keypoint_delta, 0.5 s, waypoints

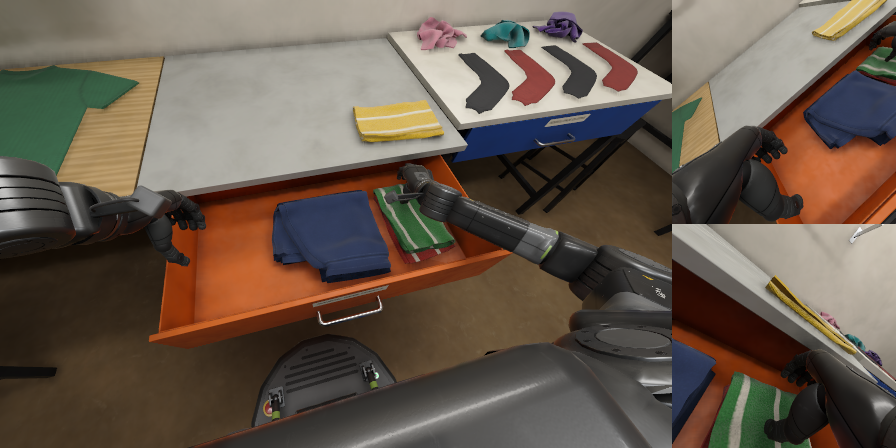R 220 575 485, -2 94 33, -2 -33 94, 62, tips 15 8 124, 21 85 125, 4 85 125, -13 86 122, -28 87 109. L -242 387 199, 13 98 -14, 5 -15 -99, 61, tips 15 -9 124, 21 -85 125, 4 -85 125, -12 -85 121, -28 -87 109. Base. Head -14 52. Camera 650, 3 85 52, 100 -3 0

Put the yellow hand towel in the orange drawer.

R515418465512497465463524454t500500500i500500501m500500500r500500500l500500500 L500500500500500504501499495t500500500m500500500l500500500 B500500500
